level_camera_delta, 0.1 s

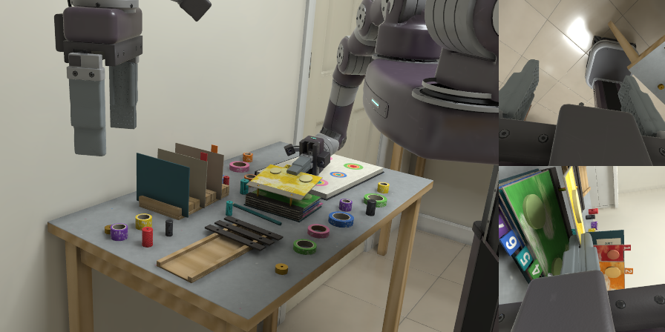R 138 439 1264, -53 21 -82, -11 -98 -18, 1. L -138 154 548, 0 100 0, 8 0 100, 94. Base. Camera 515, 2 32 95, 100 -6 0

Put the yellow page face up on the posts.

R500502500500500500499 L500500500500500500500 B500500500
